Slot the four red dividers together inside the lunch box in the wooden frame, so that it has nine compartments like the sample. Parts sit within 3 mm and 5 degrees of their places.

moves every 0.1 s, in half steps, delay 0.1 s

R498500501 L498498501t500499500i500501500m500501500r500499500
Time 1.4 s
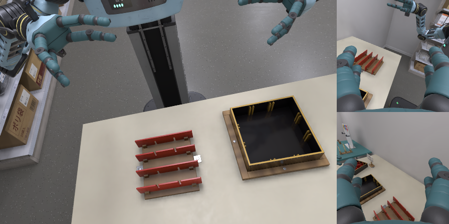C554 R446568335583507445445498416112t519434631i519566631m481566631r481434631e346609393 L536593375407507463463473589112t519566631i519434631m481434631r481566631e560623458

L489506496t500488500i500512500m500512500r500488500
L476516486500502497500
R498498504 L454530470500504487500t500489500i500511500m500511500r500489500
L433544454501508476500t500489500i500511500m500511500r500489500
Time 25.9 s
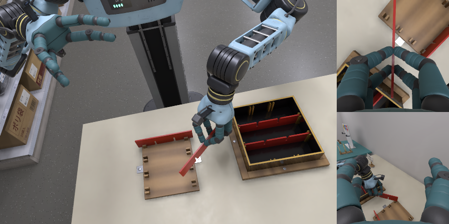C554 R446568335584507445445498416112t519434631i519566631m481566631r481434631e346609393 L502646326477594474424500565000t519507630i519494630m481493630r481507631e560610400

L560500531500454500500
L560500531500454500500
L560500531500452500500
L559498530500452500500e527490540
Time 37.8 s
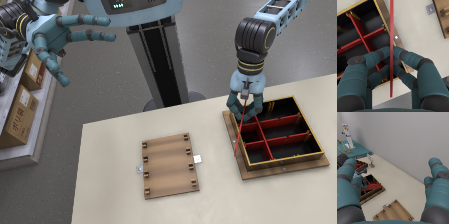C554 R446568335583507445445498416112t519434631i519566631m481566631r481434631e346609393 L527646343491595470404500529000t519505630i519491630m481492630r481505630e576598422

L579500506500452500500
L586502506500454500500
L590504508500458500500
L582512507500470500500
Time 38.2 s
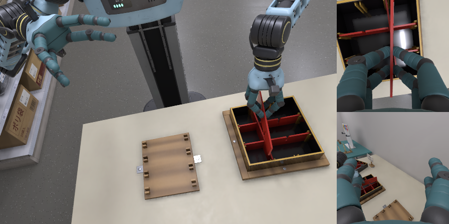C554 R446568335583507445445498416112t519434631i519566631m481566631r481434631e346609393 L542646344500595469400500498000t519505630i519492630m481492630r481505630e579589429

L565516508
L538514506
L518508504
hold
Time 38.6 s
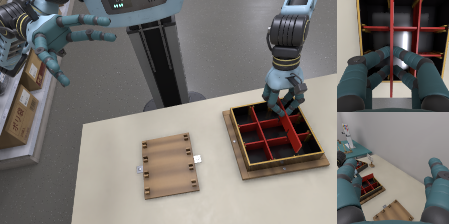C554 R447568335583507445445498416112t519434631i519566631m481566631r481434631e346609393 L553649345503595469401499488000t519505630i519492630m481492630r481505630e580585432

L501500502499500498500
L498498501
hold
hold
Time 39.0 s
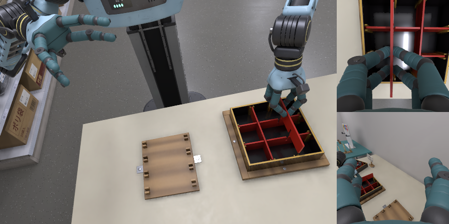C554 R446568335583507445445498416112t519434631i519566631m481566631r481434631e346609393 L553649345504595469401500488000t519505630i519492630m481492630r481505630e580585432

hold
hold
L497498502
hold
L497498502
L497498502
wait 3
L498506501500500497500t500477485i500537471m500537471
L496514501499500496500
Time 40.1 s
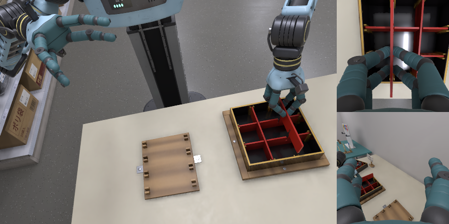C554 R446568335583507445445498416112t519434631i519566631m481566631r481434631e346609393 L553649345504595469401500488000t519505630i519492630m481492630r481505630e580585432

L496520501
L497522502
L498528501499500498500
L498534501
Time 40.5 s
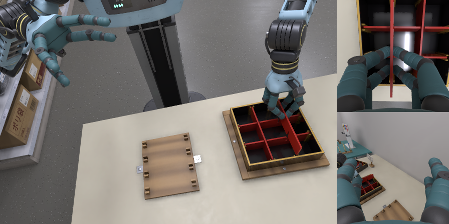C554 R446568335583507445445498416112t519434631i519566631m481566631r481434631e346609393 L552652345505595469401502488000t519505630i519492630m481492630r481505630e580587431

L498542501
L500546503
L498544504
L500538503
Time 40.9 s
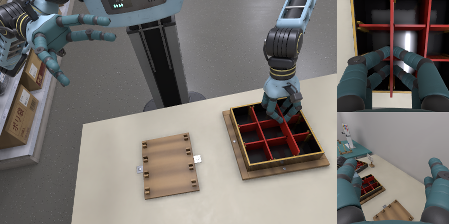C554 R446568335583507445445498416112t519434631i519566631m481566631r481434631e346609393 L552658345506595468401502488000t519505630i519492630m481492630r481505630e579590431

L498530501503500500500
L498524501506500501500
L498520501
L498516501506500501500
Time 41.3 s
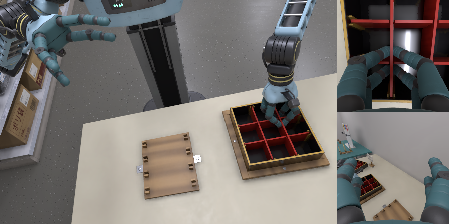C554 R446568335583507445445498416112t519434631i519566631m481566631r481434631e346609393 L552663345506595469401502488000t519505630i519492630m481492630r481505630e579593430

hold
R500500500
hold
hold
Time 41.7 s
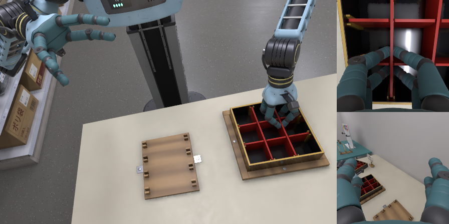C554 R446567335583507445445498416112t519434631i519566631m481566631r481434631e346609393 L552664345506595470401502488000t519505630i519492630m481492630r481505630e578594429

hold
L500506503500500500500t500483491i500530480m500530480r500472481
L500500503496500501500t500494497i500511495m500511495r500490495
L500498503t500501500i500499500m500499500r500501500
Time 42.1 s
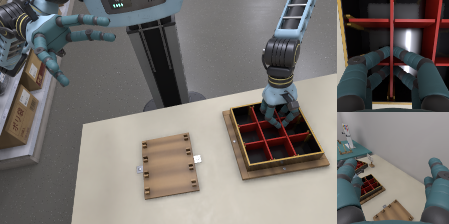C554 R446568335583507445445498416112t519434631i519566631m481566631r481434631e346609393 L552664345506595470401503488000t519505630i519492630m481492630r481505630e578594429

L500494503497500500500t500503500i500497500m500497500r500503500
L500480503t500505500i500495500m500495500r500505500
L500462503t500518500i500483500m500483500r500519500
L498442504t500518500r500518500
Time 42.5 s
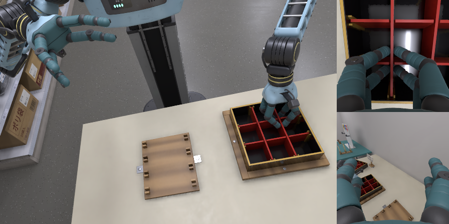C554 R446568335583507445445498416112t519434631i519566631m481566631r481434631e346609393 L552661345506595468401503488010t519512630i519485630m481486630r481512631e579591431

L495426507t500513501i500489501m500489501r500514501
L491410520r500506500
L483400539
L476400557i500501500
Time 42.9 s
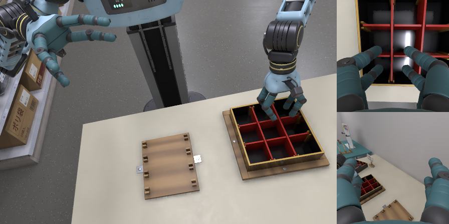C554 R446568335583507445445498416112t519434631i519566631m481566631r481434631e346609393 L552650346506595468401503488035t519525631i519474631m481474631r481525631e580587432

L472408568
L474428564
L479448550
L486470531
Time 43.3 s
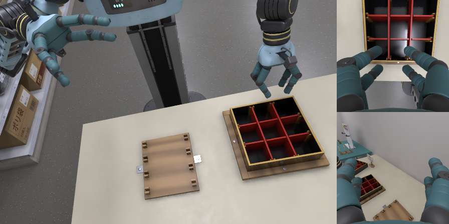C554 R446568335583507445445498416112t519434631i519566631m481566631r481434631e346609393 L547635357507594468401503488034t519525631i519475631m481474631r481525631e580569440

hold
hold
hold
hold
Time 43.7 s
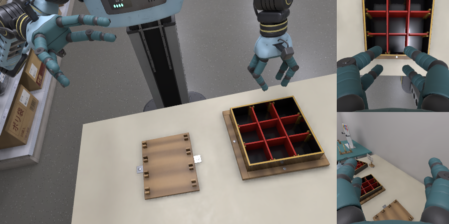C554 R446568335583507445445498416112t519434631i519566631m481566631r481434631e346609393 L546633359506595468401502488034t519525631i519475631m481474631r481525631e580567442

hold
hold
hold
hold
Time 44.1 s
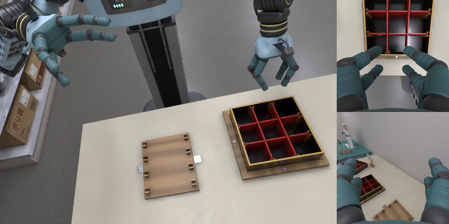C554 R446568335583507445445498416112t519434631i519566631m481566631r481434631e346609393 L546633359506595468401502488034t519525631i519475631m481474631r481525631e580567442

hold
hold
hold
hold
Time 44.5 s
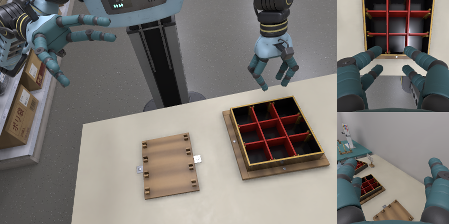C554 R446568335583507445445498416112t519434631i519566631m481566631r481434631e346609393 L546633359506595468401502488034t519525631i519475631m481474631r481525631e580567442

done
